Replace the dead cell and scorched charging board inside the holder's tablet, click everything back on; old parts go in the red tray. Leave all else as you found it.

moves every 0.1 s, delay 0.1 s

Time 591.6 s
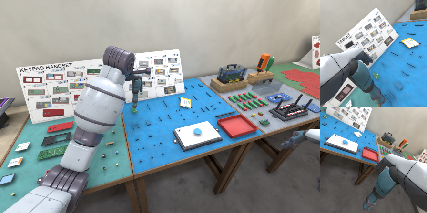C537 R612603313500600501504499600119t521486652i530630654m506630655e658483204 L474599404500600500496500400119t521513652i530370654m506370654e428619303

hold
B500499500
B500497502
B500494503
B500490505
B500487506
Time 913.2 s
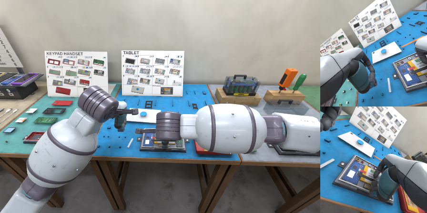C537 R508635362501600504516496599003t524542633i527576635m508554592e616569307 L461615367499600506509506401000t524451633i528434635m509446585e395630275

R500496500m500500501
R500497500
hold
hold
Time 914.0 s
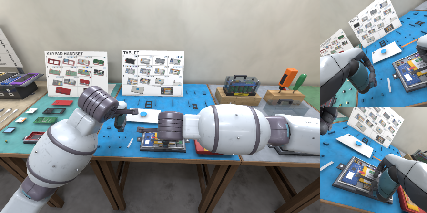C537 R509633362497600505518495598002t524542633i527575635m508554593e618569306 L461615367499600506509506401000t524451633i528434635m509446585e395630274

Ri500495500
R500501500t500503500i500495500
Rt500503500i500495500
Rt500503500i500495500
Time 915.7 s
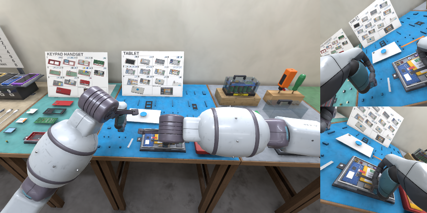C537 R508636363495600506519495598000t524549631i528565633m509554583e618571306 L461615367499600506509506401000t524451633i528434635m509446585e395630275

R500502500
R500497500
R500492500
R500489500
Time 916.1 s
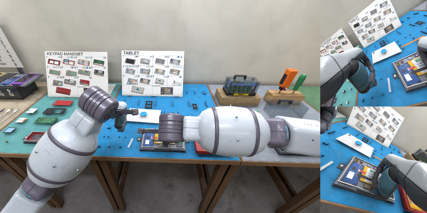C537 R509635362496600505519496598000t524549633i528565635m509555581e618570305 L461615367499600506509506401000t524451633i528434635m509446585e395630274

R500489500m500500499
R500494500
R500498500
hold
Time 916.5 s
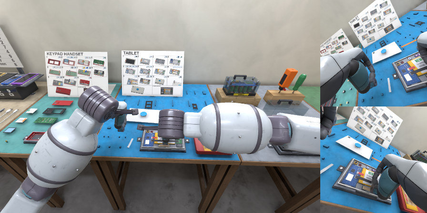C537 R509631363496600505519495598000t524549633i528565635m509555581e618569306 L461615367499600506509506401000t524451633i528434635m509446585e395630275

hold
R503495508t500502499i500498499m500500501e502493501
R506490519t500498500i499503500m500499506e503489502 L500501500500501500500i500501500m500500501
R511491533t500493500i499509500m500499505e503490501 L502505499499505500500t500506502i499493502m500500502
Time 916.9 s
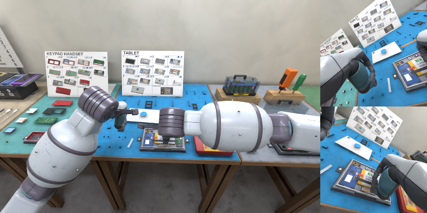C537 R509629365496600505519495598000t524549633i528565635m509555581e618568306 L461615367499600506508506401000t524451633i528434635m509446585e395630274

R514498542500501500500t500492500i499510500m500500510e501494501 L504511498499509500500t499517505i497480505m500500506
R516500548m500500507e500495501 L506515497499513500500t499526506i496472505m500500507
R516500549m500500506e498496502 L507518496499515500500i497476503
R516499548501501501500e497496503 L507518496499516499500t500515502i498487501
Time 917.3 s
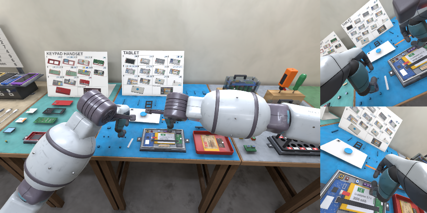C537 R515628382496600505519496598003t524541633i527575635m509554591e619565307 L463620366499600505494505400021t523470638i524412640m509446591e393631272

R516500546t500500501e495498504 L507519496499516499500t500506500
R512504537e495501503 L505518497499514499500
R508508526502500500500e495503502 L504517498499511499500
R504515513e496507501 L502518498500506500500
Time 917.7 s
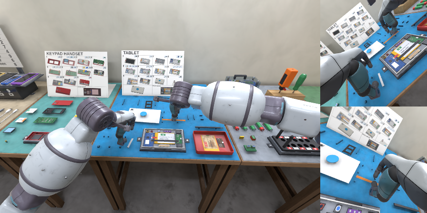C537 R521629400496600505520496598004t524541634i527576635m509554592e616563308 L466628364500600503472503404034t523480639i523404640m509446592e388631267

R502519504e498509499 L501518499500502500500
R501514500 L500513500
R500504500
L500500500
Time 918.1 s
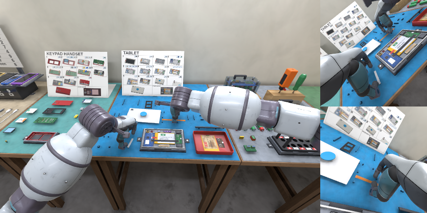C537 R522635402496600506520494598003t524541634i527576635m509554592e615566308 L466634364500600503469503405034t523480638i523404640m509446592e387632264

hold
hold
L500500500
R500503500
R500507500
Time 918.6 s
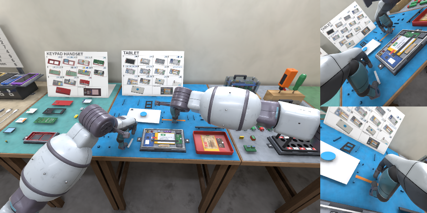C537 R522635402496600507520494598003t524541634i527576635m509554592e615566308 L466634364501600503469503405034t523480638i523404640m509446592e387632263

R501510500500501500500
R501510500
R500507500
hold
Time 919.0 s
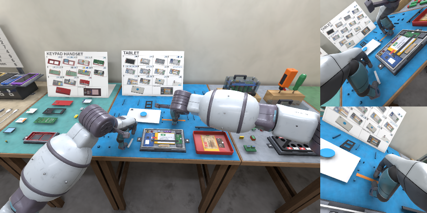C537 R522639402496600507521494598003t524541634i527576635m509554592e615569308 L466634364501600503469503405034t523480638i523404640m509446592e387632263

hold
Rt500502500i500498500
Rt500505499i500495500
hold
Rt500504500i500495500
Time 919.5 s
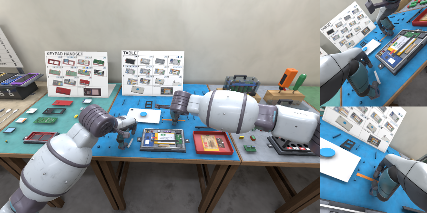C537 R522639402496600507521494598000t524545633i527572635m509554592e615569308 L466634364501600503469503405034t523480638i523404640m509446592e387632263

Rt500503500i500495500
Rt500498500i500498500
Rt500501499i500498499m500500499
Rt501503498i501497498m500500496
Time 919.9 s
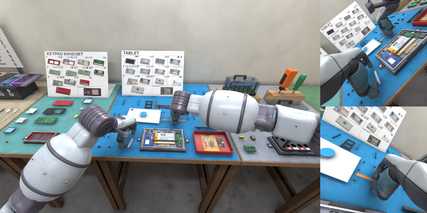C537 R522639402496600507521494598000t524545633i527568635m509554592e615569308 L466634364501600503469503405034t523480638i523404640m509446592e387632263

hold
R500498500m500500496
R500495500m500500496
R500493501m500500496
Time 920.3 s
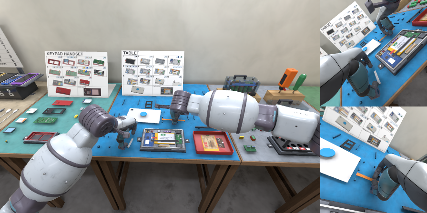C537 R522638402496600507521494598000t524547633i528568635m509554588e615569308 L466634364501600503469503405034t523480638i523404640m509446592e387632263

R500492500m500500496
R500491500
R500490500m500500497
R500493500
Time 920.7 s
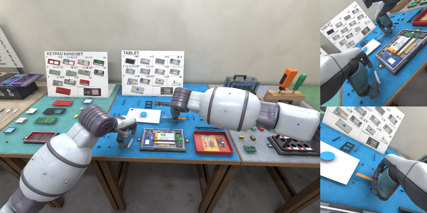C537 R522635402496600507521494598000t524547633i528568635m509554584e615567308 L466634364501600503469503405034t523480638i523404640m509446592e387632263

Rm500501498
hold
hold
R499490497499500500500e501490502
R497482491
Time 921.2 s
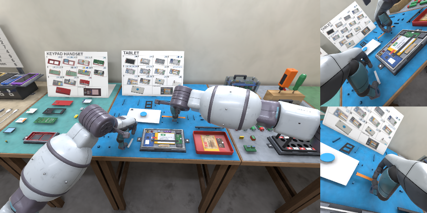C537 R522633402496600507521494598000t524547633i528568635m509555581e615567308 L466634364501600503469503405034t523480638i523404640m509446592e387632263

R491483478499499499500
R485495464
R482500457498499499500e501501499
R481501455498499498500e499500501
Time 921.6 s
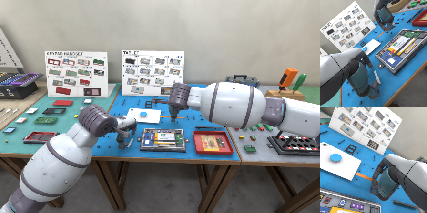C537 R518628391497600505520495598000t524547633i528568635m509555581e617564308 L466634364501600503469503405034t523480638i523404640m509446592e387632264

R482499457498499498500e497501502
R483501461e496503502
R487505472498500499500
R492511483
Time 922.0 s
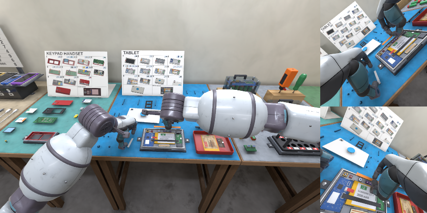C537 R511628375498600504519496598000t524547633i528568635m509555581e617564308 L466633364501600503469503405034t523480638i523404640m509446592e387632264

R497515492
R500514498
R500509500
hold
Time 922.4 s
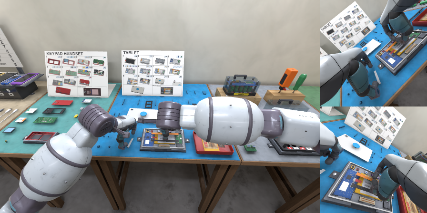C537 R509633371499600502519498598000t524547633i528568635m509555581e615568308 L466633364501600503469503405034t523480638i523404640m509446592e387632263

hold
hold
R500500500499500500500
R500501501498500500500
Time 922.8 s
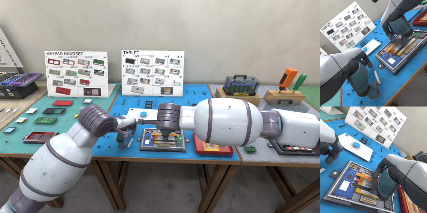C537 R509634371499600502519498598000t524547633i528568635m509555581e615568308 L466633364501600503469503405034t523480638i523404640m509446592e387632264

R500502501
R500502500
R500502499
hold
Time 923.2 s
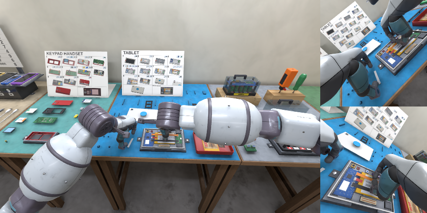C537 R509634371499600501519500598000t524547633i528568635m509555581e615568308 L466633364501600503469503405034t523480638i523404640m509446592e387632264

R500501500
Rt500502499i500498499
Rt500501500i500499500
Rt500499500i500501500
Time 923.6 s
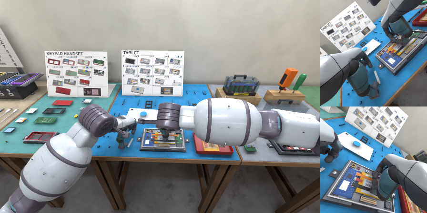C537 R509635371499600501519500598000t524547633i528568635m509555581e615568308 L466633364501600503469503405034t523480638i523404640m509446592e387632264

hold
Rt500498500i500502500
Ri500502500
Rt500496500i499504500
